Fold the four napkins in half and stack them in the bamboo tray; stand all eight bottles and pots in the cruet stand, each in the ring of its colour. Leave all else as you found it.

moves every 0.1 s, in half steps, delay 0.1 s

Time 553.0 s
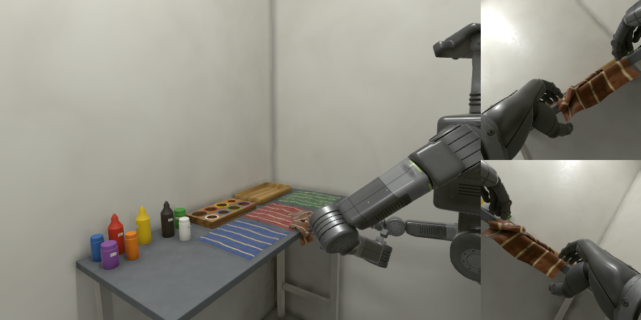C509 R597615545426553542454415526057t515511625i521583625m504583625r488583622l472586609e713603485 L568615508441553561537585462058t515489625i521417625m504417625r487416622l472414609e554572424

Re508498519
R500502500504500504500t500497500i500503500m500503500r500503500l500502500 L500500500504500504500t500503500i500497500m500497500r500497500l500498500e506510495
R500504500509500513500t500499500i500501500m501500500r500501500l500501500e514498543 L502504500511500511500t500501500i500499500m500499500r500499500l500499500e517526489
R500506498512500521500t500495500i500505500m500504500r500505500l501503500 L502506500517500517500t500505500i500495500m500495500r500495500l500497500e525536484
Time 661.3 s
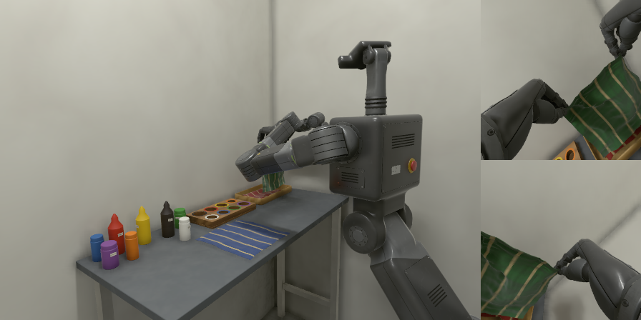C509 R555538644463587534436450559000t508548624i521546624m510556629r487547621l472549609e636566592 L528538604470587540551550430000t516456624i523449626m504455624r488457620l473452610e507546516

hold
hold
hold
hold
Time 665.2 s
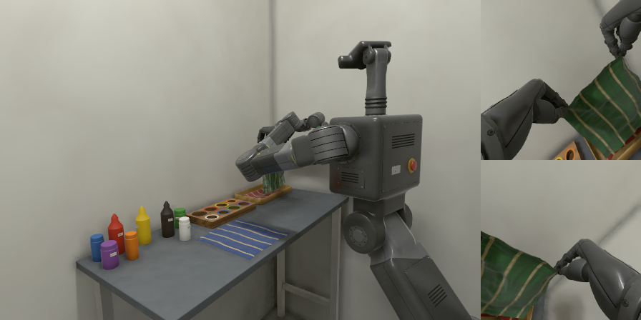C509 R555538644463587534436450559000t508548623i521546624m510556629r487547621l472549609e636566592 L528538604470587540551550430000t516456624i523448626m504455624r488457620l473452610e507546516

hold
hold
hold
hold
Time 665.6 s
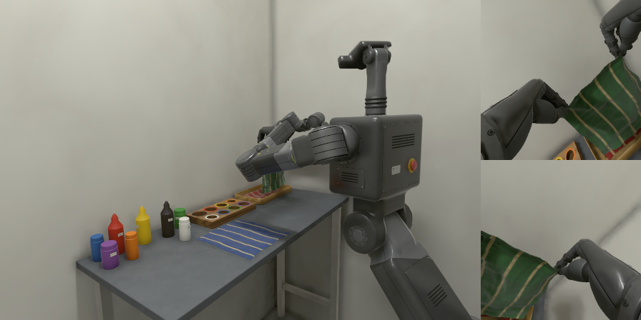C509 R555538644463587534436450559000t508548623i521546624m510556629r487547621l472549609e636566592 L528538604470587540551550430000t516456624i523448626m504455624r488457620l473452610e507546516

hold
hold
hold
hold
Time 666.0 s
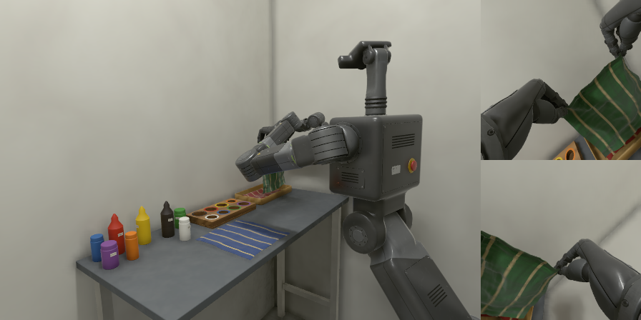C509 R555538644463587534436450559000t508548623i521546624m510556629r487547621l472549609e636566592 L528538604470587540551550430000t516456624i523448626m504455624r488457620l473452610e507546516

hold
R500504500 L496502498
R498510500 L494510499
R494520501 L490518501
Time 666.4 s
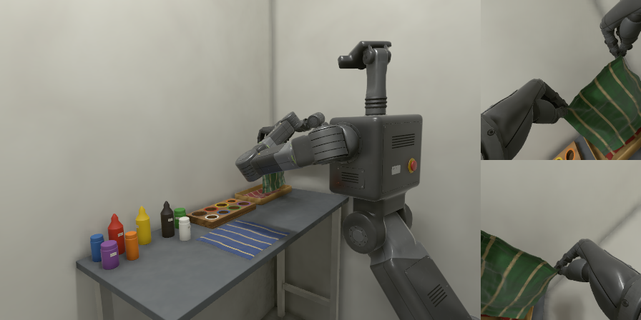C509 R555539645463587534436450559000t508548623i521546624m510556629r487547621l472549609e636566591 L527539604470587540551550430000t516456624i523448626m504455624r488457620l473452610e507547516

R492524505 L488522505
R487524509 L483522507e491508489
R485522511 L481522510
R481520512 L479522510
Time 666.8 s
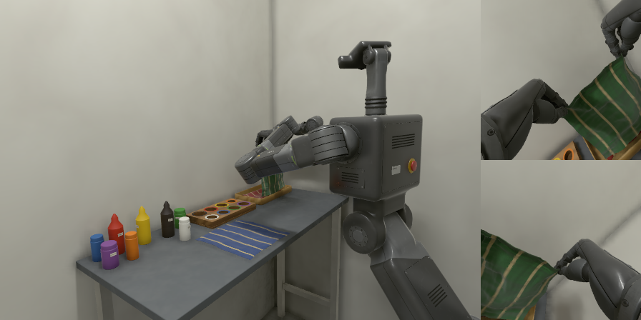C509 R552544646463587534436450559000t508548623i521546624m510556629r487547621l472549609e636568590 L524544606470587540551550430000t516456624i523448626m504455624r488457620l473452610e506549514

R481520514 L479520512
R481520514 L479520512
R481520514 L479520512
R481520514 L479520512
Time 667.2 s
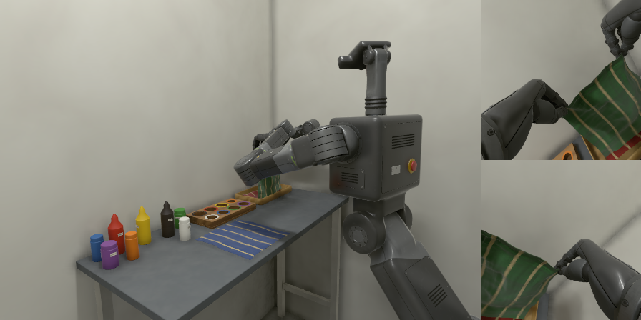C509 R549548649463587534436450559000t508548623i521546624m510556629r487547621l472549609e634569590 L521548609470587540551550430000t516456624i523448626m504455624r488457620l473452610e505550513

R481518514 L479518512
R483520515 L479518512
R483520515 L481520512
R485520513 L481520512
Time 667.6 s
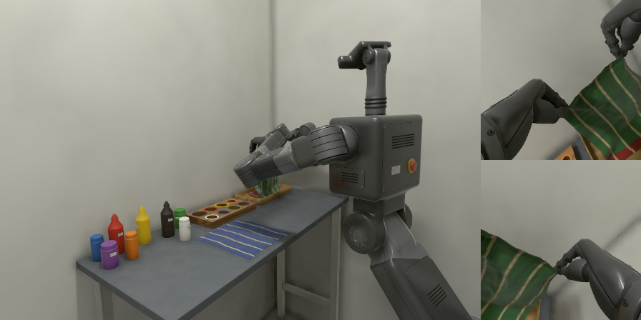C509 R545552652463587534436450559000t508548623i521546624m510556629r487547621l472549609e632569589 L517552612470587540551550430000t516456624i523448626m504455624r488457620l473452610e505552512

R485520513 L481522512
R485520513 L481522510
R485522513 L481522510
R485522511 L481520510
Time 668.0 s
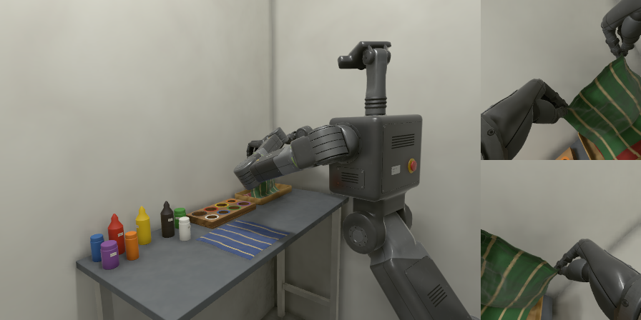C509 R542556654464587534436450559000t508548623i521546624m510556629r487547621l472549609e630569588 L514556615470587540551550430000t516456624i523448626m504455624r488457620l473452610e505553511

R487522511 L481520512
R487522513 L483522513e498502498
R487522513 L483522511
R487522513 L483522511
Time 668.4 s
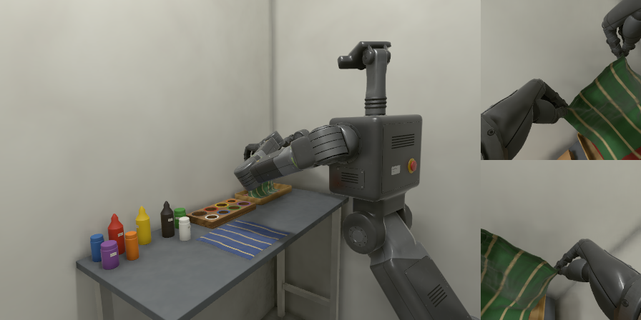C509 R539560657463587533436450559000t508548623i521546624m510556629r487547621l472549609e628569588 L511560617470587540551550430000t516456624i523448626m504455624r488457620l473452610e505554511

R485522511 L481522510
R485522511 L483524511
R487524513 L483524511
R487524513 L483524511
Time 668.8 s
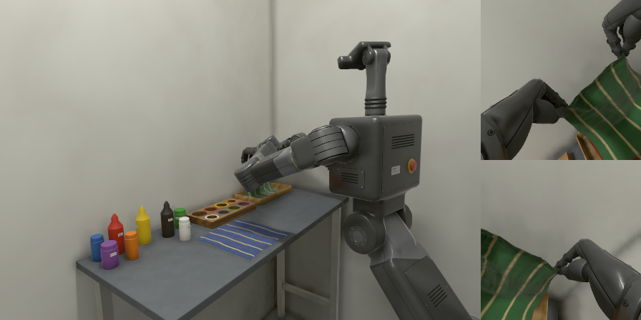C509 R536565660463587534436450559000t508548623i521546624m510556629r487547621l472549609e626569587 L507566620470587540551550430000t516456624i523448626m504455624r488457620l473452610e506555511

R487524513 L483522511
R485524511 L483522511
R487524511 L483522511
R487520511 L485522509
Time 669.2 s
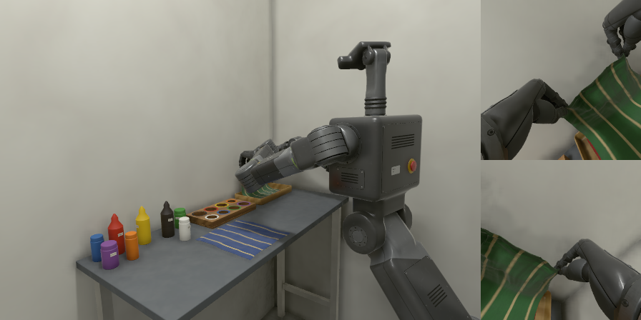C509 R533570662464587534436450559000t508548623i521546624m510556629r487547621l472549609e624569587 L504570623470587540551550430000t516456624i523448626m504455624r488457620l473452610e507556511

R489518511 L487518507
R491514507 L490514505
R496510504 L492510503
R500504502
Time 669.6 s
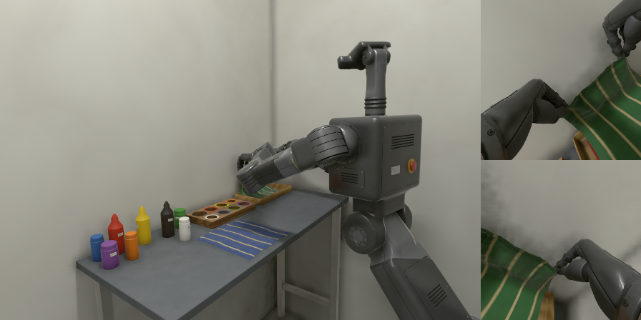C509 R531573663464587534436450559000t508548623i521546624m510556629r487547621l472549609e622568586 L502573624470587540551550430000t516456624i523448626m504455624r488457620l473452610e508557512

hold
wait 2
R502500500 L500502498
R502506500 L500506498
R502512500 L500514498
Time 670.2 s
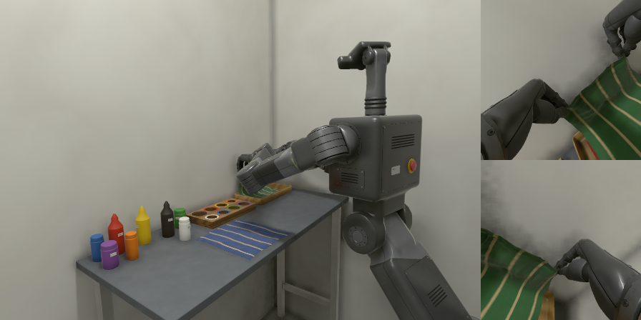C509 R531574664463587534436450559000t508548623i521546624m510556629r487547621l472549609e622568586 L502574624470587540551550430000t516456624i523448626m504455624r488457620l473452610e508557512

R502522500 L500522498
R504528500 L500528498
R504532500 L502530498
R506530499 L504530498e504508496
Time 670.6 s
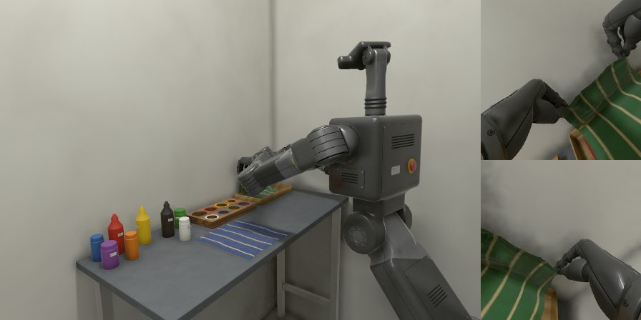C509 R531578664463587534436450559000t508548623i521546624m510556629r487547621l472549609e622570585 L502578625470587540551550430000t516456624i523448626m504455624r488457620l473452610e509559511

R508530497502500500500 L506530495
R513528493 L509528491502500500500
R517528489502500502500 L513528487
R519526486 L517526483502500502500
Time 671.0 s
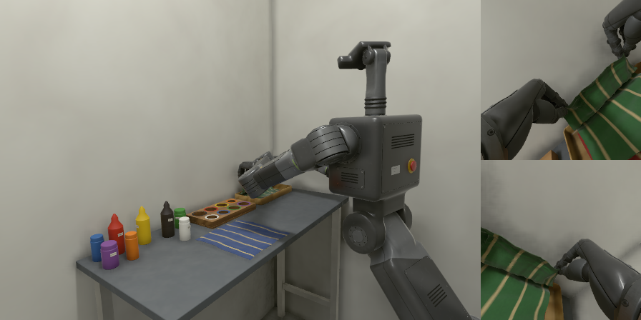C509 R533585662463586534437449559000t508548623i521546624m510556629r487547621l472549609e625573584 L504585623470586541551550431000t516456624i523448626m504455624r488457620l473452610e510562510

R521526484 L520526482
R522524482 L520524480
R524524482502500500500 L520524480
R523524484 L520524480502500500500
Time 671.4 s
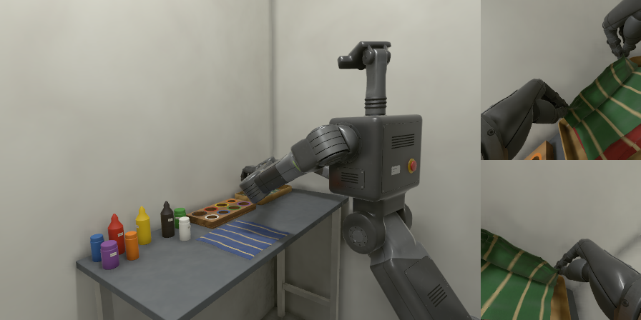C509 R537589659462586535437449558000t508548623i521546624m510556629r487547621l472549609e629578581 L508589620470586541551551431000t516456624i523448626m504455624r488457620l473452610e511566508

R523524484502500502500 L520524482
R521524484 L518522481
R521522484 L518522481502500502500
R521520484502500500500 L518522481
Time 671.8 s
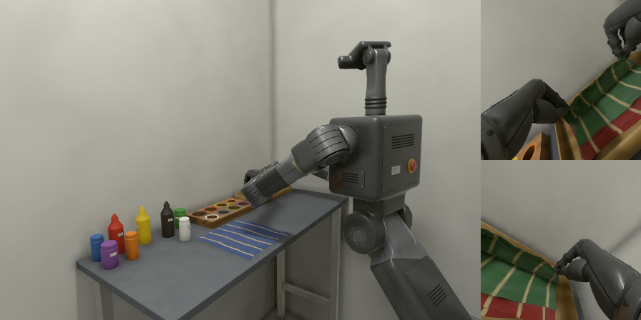C509 R540593657462585535437448558000t508548623i521546624m510556629r487547621l472549609e634582578 L511593618469585542551552431000t516456624i523448626m504455624r488457620l473452610e512570505

R521518486 L518520481e501510490
R519514486 L515516483
R517512489 L511510487
R513508493 L509508491
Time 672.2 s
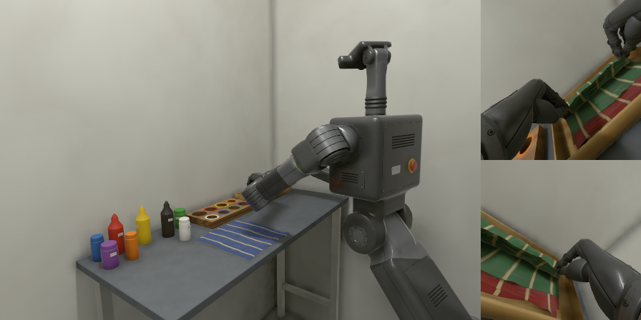C509 R544597654461585536437448558000t508548623i521546624m510556629r487547621l472549609e637585576 L515597615469585543551553432000t516456624i523448626m504455624r488457620l473452610e512572504

L505504492
R504500498
R502498498502500502500
hold
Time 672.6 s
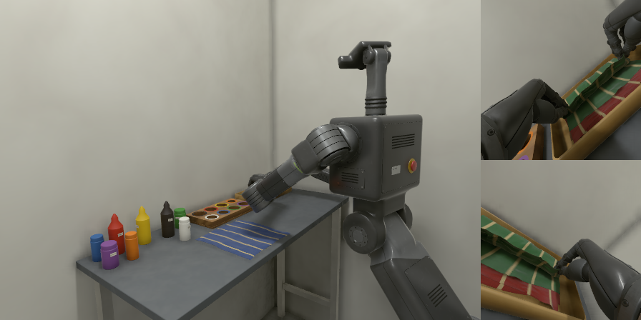C509 R544597654461585536438447557000t508548623i521546624m510556629r487547621l472549609e638586575 L515597615469585543551553432000t516456624i523448626m504455624r488457620l473452610e512572503

hold
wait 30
R506498497 L503498494
R510500495t511533484i497484492m495486493 L507498493t503468483i496521490r500499500
R513500493498502498500t509523489i498491495r500502500l500502500 L507498491t502477488i497516493m501502497r499496501l499497500
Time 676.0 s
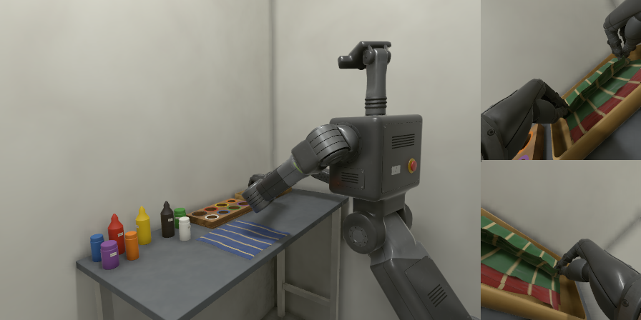C509 R545597653461585536438447557000t507548623i521546624m508557629r487547621l472549609e639586575 L516597614469585543551553432000t516456624i522448626m504455624r488457620l473451610e512572503

R510498495496502496500t508509497i499497499m495490495 L507498491498500500500t500490496i498508497m500498500r499494501l499495500
R506496497497500494500t508491501i501508501m498500497r500507500l500507500 L503498492494500497500t499506500i500497499m500489501r500491501l500492500
R504494498495500494500t511495502i502505502m498494496r500502500l500503500 L501496494492500495500t498505501i502501499m499493502r500493501l500495500
R504494498493500491500t511490501i502512502m499499496r500507500l500505500 L500494498491500493500t497511501i500495499m500488501r500490501l500495500
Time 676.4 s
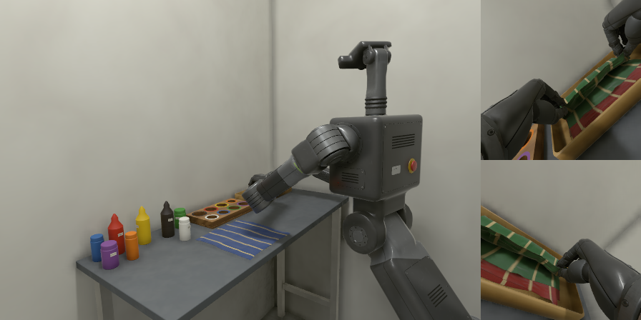C509 R546597653464587533436451560000t513541625i521553626m504554626r487552621l472554609e639586575 L517597613471587539552549430000t515460624i521445626m504446625r488448621l472444610e512572503

R502492498493500491500t508495500i501505500m499498497r500503500 L504492498491502493500t498506500i500498498m500496500r500495501
R502490496493500491500t503491499i500508498m500507499r500508500l500506500 L504490498493502493500t500508500i500493499m500493500r500492500l500494500
R503490494495500494500t499499500i500501498m500502500r500501500l500502500 L504488496493500493500t500501500i500498500m500499500r500497500l500496500
R505488492494500495500t497496500i499505499m501506501r500505500l500506500 L506486495494500495500t500505500i500494501m500494500r500493500l500493500
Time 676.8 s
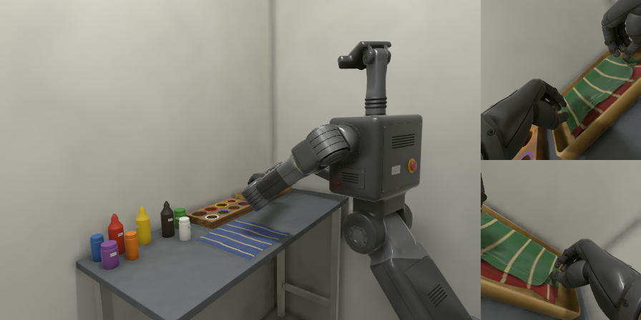C509 R547596652469590530434457562009t518534624i521559625m503557625r487558621l472559609e638584577 L517596613474590535553543427012t515467624i521440625m504440625r488440622l472439610e512571504

R507486491496500496500t497497500m500505501r500504500l501506500 L509484491494500495500t500502500i500497501m500497500r500497500l500496500
R511482491496500496500t499491500i500509500m500510500r500509500l499510500 L509484489t500508500i500492500m500492500r500492500l501492500
R515478491t499498500i500502500m500503500r500503500l500503500 L509480489496500498500t500502500i500499500m500499500r500498500l500498500
R519472490498500498500t500494500i500506500m500506500r500506500l500506500 L509474485496500498500t500506500i500494500m500494500r500494500l500494500
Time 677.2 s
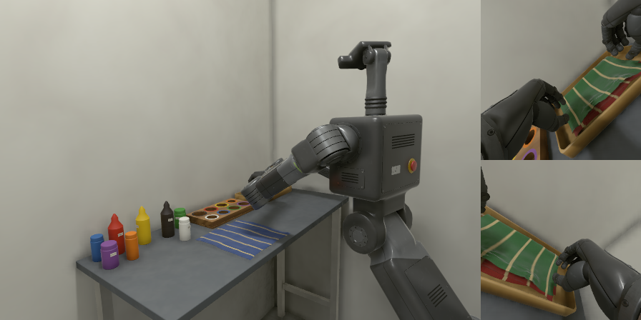C509 R549593651471592527433460562021t515529624i521565625m504565625r487565621l472567609e639583578 L519594611476592532554540426023t515472625i521434625m504434625r488434622l473432610e511570505

R523466486496498496500t500498500i500502500m500502500r500503500l501503500 L514464481496500498500t500502500i500499500m500499500r500498500l500498500
R524462480496494496500t500492500i500508500m500508500r500508500l501508500 L516462477496496498500t500507500i500493500m500493500r500493500l500493500
R524462476496490496500t500498500i500502500m500502500r500502500l500502500 L516462475496494498500t501502500i500499500m500499500r500499500l500498500e495488508
R522464474498486498500t500493500i500506500m500506500r500506500l500506500 L517464471498492498500t501506500i500494500m500494500r500494500l500494500e497490508
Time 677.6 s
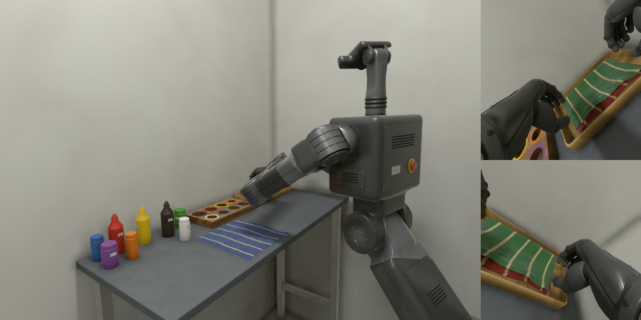C509 R554586647472593524429463560032t515524624i521570625m504571625r487571621l472573609e643582580 L522586607477593529557537426032t515477624i521430625m504429625r488429622l472427610e511568506

R519466471498484498500t500497500i500502500m500502500r500502500l500502500 L515466469498490498500t500502500i500499500m500499500r500499500l500499500e497492506
R517466469498482498500t500492500i500508500m500507500r500508500l500507500 L515466467498488498500t500507500i500493500m500493500r500493500l500494500
R515466467498482498500t500498500i500502500m500502500r500502500l500502500 L515466467498488498500t500502500i500498500m500499500r500499500l500499499
R513468467498484498500t500494500i500507500m500506500r500506500l500506500 L513468467498490498500t500506500i500494500m500494500r500494500l500494499
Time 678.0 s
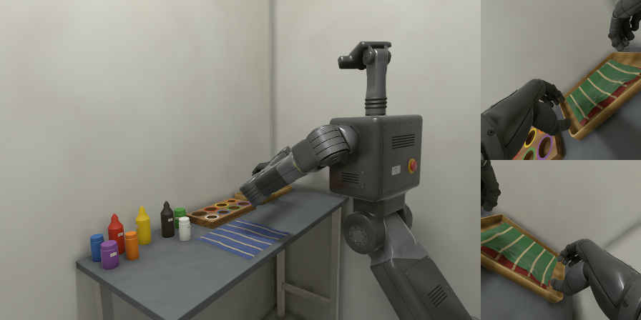C509 R557580642471594520422465552043t515518624i521576625m504576625r487576621l472579610e648580582 L525580601477593527562535430042t515482624i521424626m504425625r488424622l472423609e511567507

R509472467498486498500t500498500i500502500m500502500r500502500l500502500 L511474469498492498500t500501500i500499500m500499500r500499500l500498500
R504480472498488498500t500493500i500506500m500507500r500507500l500506500 L508480475498494500500t500507500i500494500m500493500r500493500l500493500
R502484480 L506486480498496500500i500495500
R501492488500496500500 L503492488
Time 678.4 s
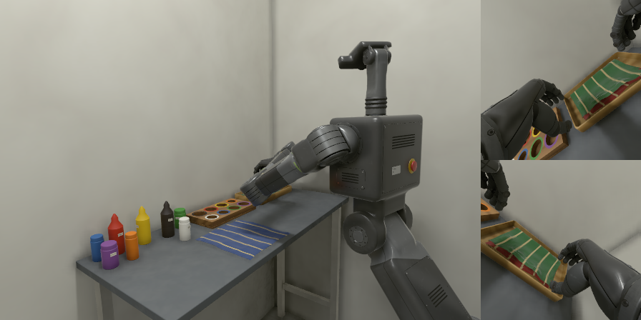C509 R558577637471594517419466547055t515512624i521581625m504582625r487583622l472584610e650579584 L527577597476594525565535432054t515487625i521419626m504419626r488418622l472416609e511567507

hold
hold
hold
hold
B496503501
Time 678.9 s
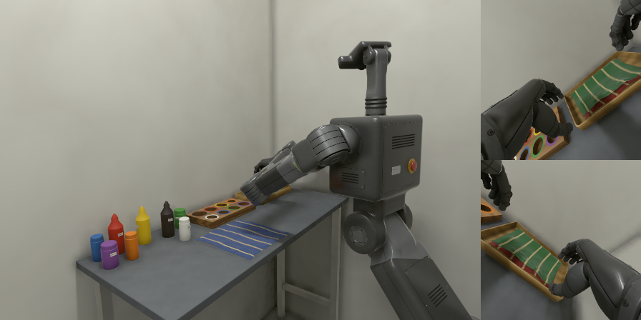C509 R558577637470594517419466547057t515511624i521582625m504583625r487584621l472585610e651579583 L527577597476594524565534432057t515489625i521418626m504417626r488417622l472415609e511567507

B488508503
B478514506
B470519509
B462524511
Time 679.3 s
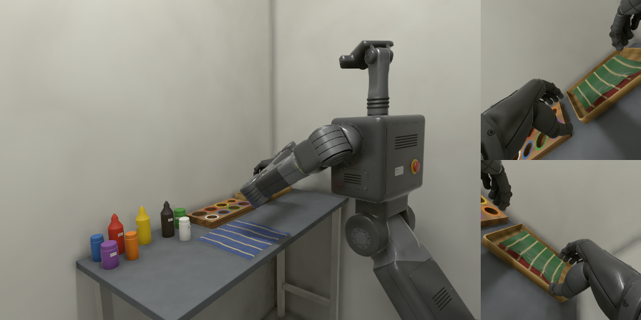C509 R557577627470594516418466546057t515511624i521582625m504583625r487584621l472585610e650579575 L526577586476594524566534433057t515489625i521418626m504417626r488417622l472415609e511567496

L501496494 B455529512
L500498498 B450532513
B447534514
B444536516
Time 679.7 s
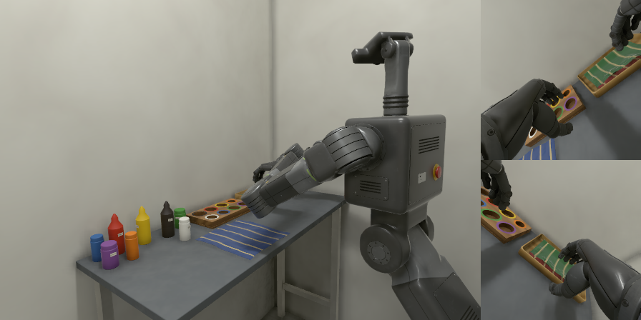C509 R553577600469594516416466542057t515511624i521582625m504583625r487584621l472585610e648579552 L524577558475594523569534436057t515489625i521418626m504417626r488417622l472415609e512567468

R500498500 B442537516
B442537516
B443537516
B446535515
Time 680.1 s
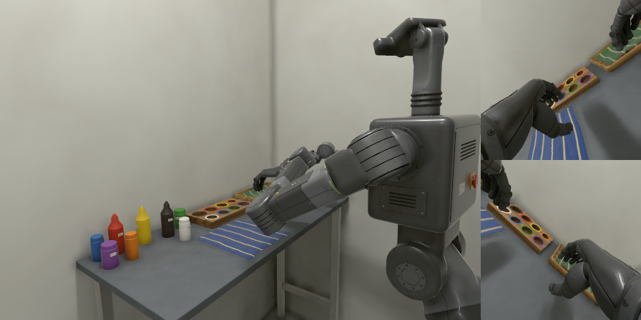C509 R550577568469594514414466538057t515511624i521582625m504583625r487584621l472585610e647579525 L523577525474594522572534439057t515489625i521418626m504417626r488417622l472415609e516567434

B450532513
B454529512
B461524511
B470519509
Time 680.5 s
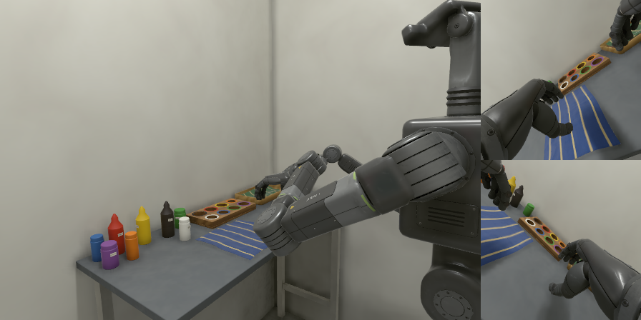C509 R549576542468594513413466535057t515511624i521582625m504583625r487584621l472585610e647579503 L523576498473594521574534442057t515489625i521418626m504417626r488417622l472415609e519567408

B477515507
B486509504
hold
hold
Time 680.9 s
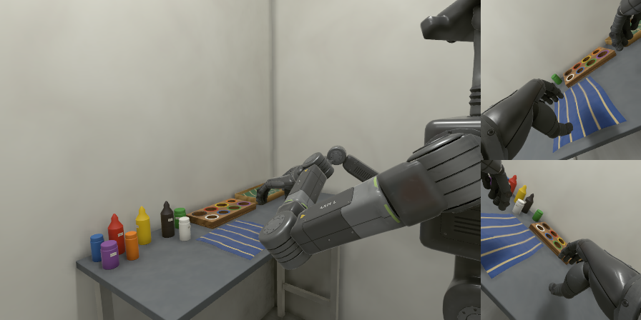C509 R548576534468594513412466534057t515511624i521582625m504583625r487584621l472585610e647579496 L523576489473594521575534443057t515489624i521418626m504417626r488417622l472415609e521567399

R500502502m500499500r501500500 L498502502 B500500500
R495502484500502502500i500501500m501500500l500501500 L491502485502502502500t500501500i500499500m500499500r500499500l500499500
R492502457502502504500t500498500i500502500m500501500r500501500l500502500 L483504462t500502500i500498500m500498500r500498500l500498500
R486508433503504506500m500502500 L471510441506504505500
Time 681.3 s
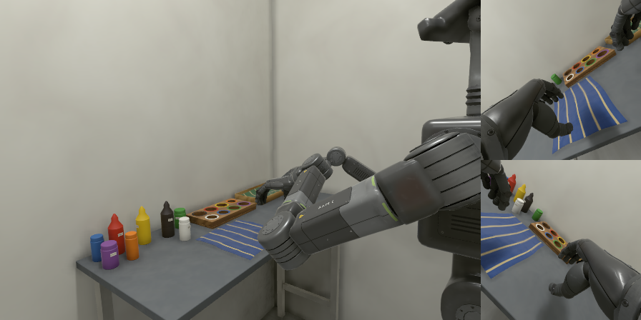C509 R548578532467594513413465535058t515510624i521583625m504583625r488584621l472586610e647580494 L522577488472594522574535443058t515490625i521417626m504417625r488416622l472414609e519568396

R480518424505506506500i500502500m500502500r500502500l501502500 L462520434505506506500t500502500i500498500m500498500r500498500l501498500
R479528422505508508500t500499500i500502500m500502500r500502500 L458528432507508509500
R480530428505508508500t500498500i500502500m500502500r500503500l500501500 L461530436507508507500t500502500i500498500m500498500r500498500l501500501e470510407
R484534434503506508500i500502500r500502500l500501500 L467534443505506506500l500499500
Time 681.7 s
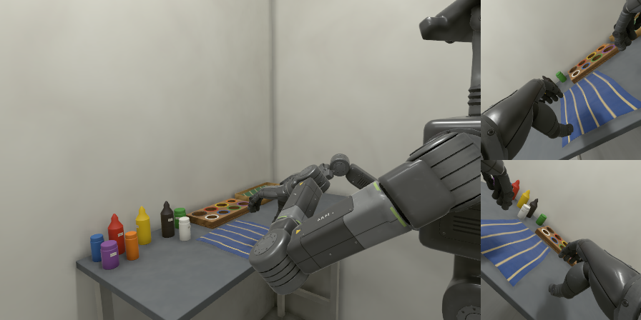C509 R544582518463591518417459537062t515508624i521586625m504586625r487586621l473589609e647588485 L514582475469591527569541441062t515492625i521415626m504415625r488414622l473412609e514572379

R485536439503506508500t500498500i500502500m500502500r500502500 L470536447505506506500t500503500i500497500m500498500r500498500l500499500
R489540447503506510500t500498500l500501499 L474540454507506507500t500502500m500498500l500498499
R490540453505508510500t500498500i500502500m500502500r500502500l500502499 L477542460507508507500t500502500i500498500m500497500r500498500l499496499
R493542463505508508500t500498500m500502500l500503499 L483544468507508509500r500498500
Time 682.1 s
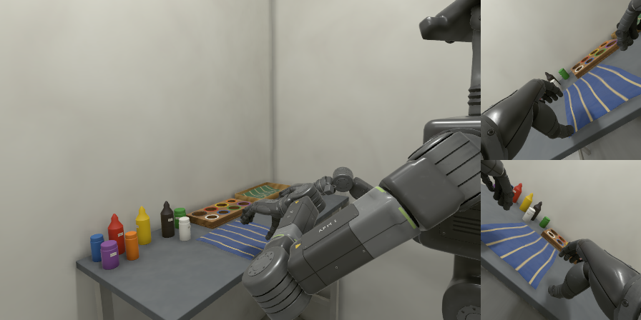C509 R541590508458588521421453540066t515506624i521588625m504588625r487588621l473587610e648595474 L509590466466588532565547440067t515494625i521412626m504412625r488412622l473412609e512573363

R495546469503506508500t500498500i500502500m500502500r500502500 L488546475505508508500t500502500i500498500r500498500l499496499
R498550482503506508500l499504499 L493548483505506506500l500498499e505508460
R499552490505506508500m500501500 L497552492507504507500e509510471
R500560496505504510500 L498558496507502509500
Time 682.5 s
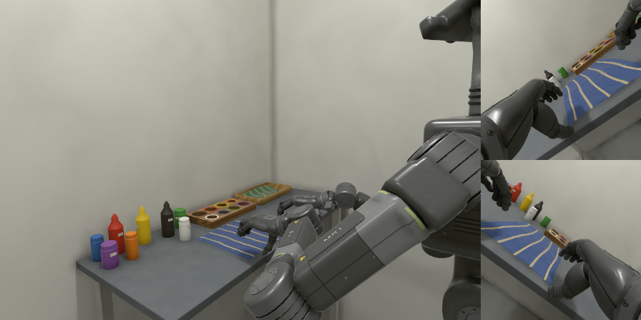C509 R540599503454585526426447542070t515505624i521589625m504589625r487590621l472591609e651600464 L507599463463585538560553439070t515496625i521410626m504411625r488410622l473411609e513575355

R500566498505502510500 L500566498509502509500
R502562502507500515500e525510470 L500560500511500511500
R500548502511500517500e524508476 L502548502515500513500
R500534502512500519500e516508473 L502534502517500515500i500501500
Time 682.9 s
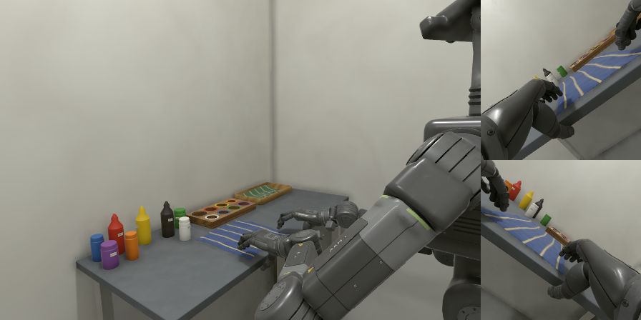C509 R539611504447579530431439540070t515504624i521589625m504590625r487590621l472592608e655602457 L506611463457579544555561443070t515496625i521410626m504411625r488410622l473412609e518580352

R498524500512500519500 L500524502517500515500
R498512500509500517500 L500512502513500513500
R500506500507500513500 L500506502509500511500
L500500502505500506500
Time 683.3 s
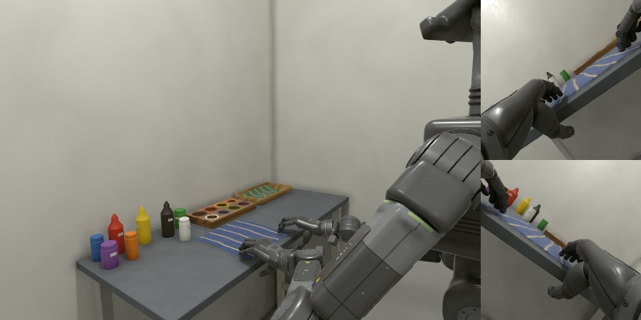C509 R539614504438571535439429535070t515504624i521589625m504590625r487590621l472592608e656604451 L506614464451571551549571449070t515496625i521411626m504411625r488410622l473412609e521584351

hold
R500498502 L500498500
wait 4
L500498502
R500498502 L500498504
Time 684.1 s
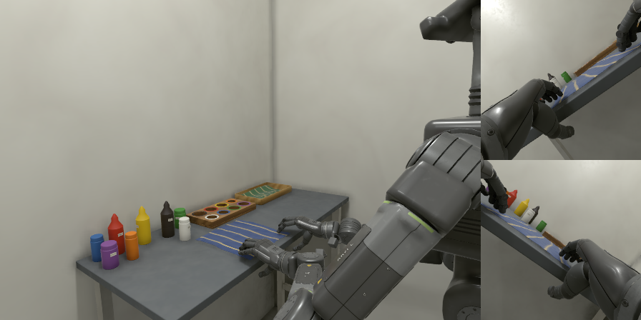C509 R539614504438570535439429535070t515504624i521589625m504590625r487590621l472592608e656604451 L506614464450570551548572450070t515496625i521411626m504411625r488410622l473412609e521584351

hold
hold
hold
R500506502507500511500 L498508502509500509500
R498514502510500519500 L498516502517500515500
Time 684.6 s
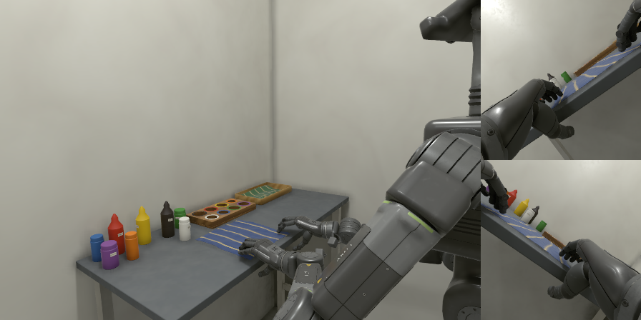C509 R538614504436568536441427534070t515504624i521589625m504590625r487590621l472592608e656604450 L505614464449568552547573451070t515496625i521411626m504411625r488410622l473412609e522584352

R500522500509500517500 L502520500
R500518498 L502514500
R502512500 L500510500502500502500
R502510500m500499500 L502510500
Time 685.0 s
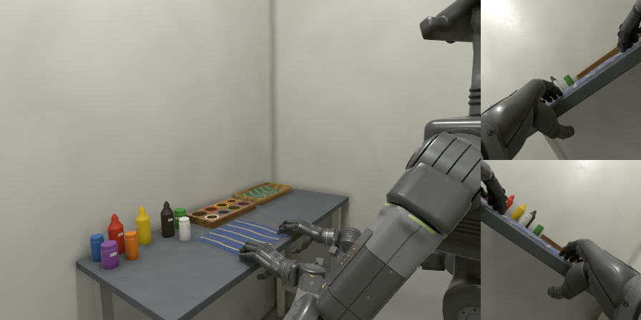C509 R538617504431561539447421531071t515504624i521590625m504591625r487590621l472592608e654605444 L505617465445562556543579456071t515496625i521410626m504410625r488410622l473412609e524587352

R502508498 L504510498
R504506496m500497500 L506508497
R506506495i500497500 L508506495i499503500m501503500
R508504495i500496501m501495500 L511504493e496496496
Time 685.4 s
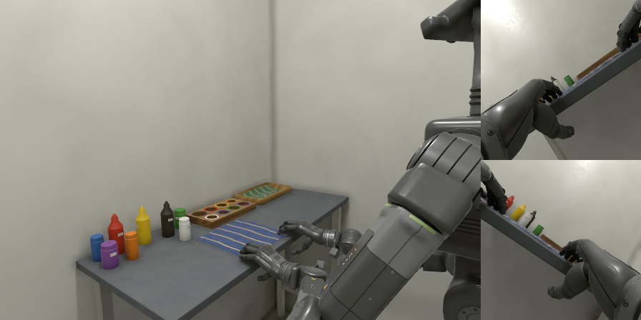C509 R539617504431561539447421531073t515504624i521592625m504593625r487590621l472592608e654605443 L506617464444561557542579456074t515496625i521407625m504407625r488409622l473412609e525587352

R511504493m501494500 L513504491i499505500m501506500
R511504493i500495501 L513504491r500501500
R511504493m500493500 L513504491i500506501m500507500
R511504493i500494500m500493500 L513504491
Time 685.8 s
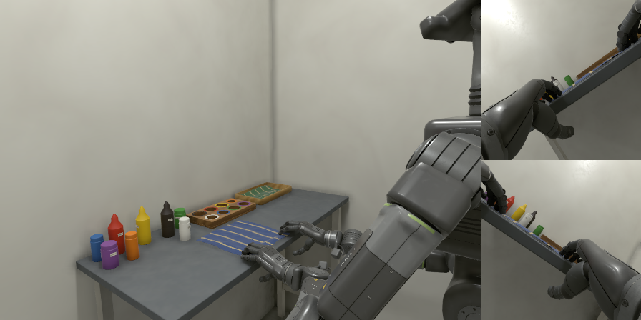C509 R540617503431561539447421531073t514504624i521592626m504592625r487590621l472592608e655605442 L507617463444561557542579456074t515496625i520408625m504407626r488410622l473412609e525587351

R513506493i500494500m500492500 L513504491i500507500m500508499
R513506493i500494500 L513504491m500508499
R513506493 L513506491i501508500m500509499
R511506493i500494500m500492500 L513506491
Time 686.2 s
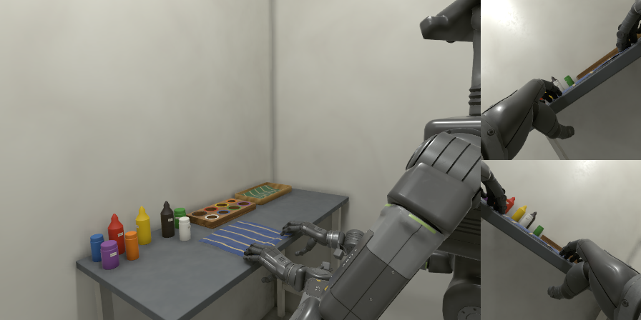C509 R542617501431561539447421531071t514504624i521590625m504591626r487590621l472592608e657605441 L509617462444561557542580457072t515496625i521409625m504409625r488410622l473412609e525587350

R511506493 L513506491
R511506493i500494500m499492499 L513506489m500508500
R513508493 L513506489i500507501
R513508493 L513506491m500509500
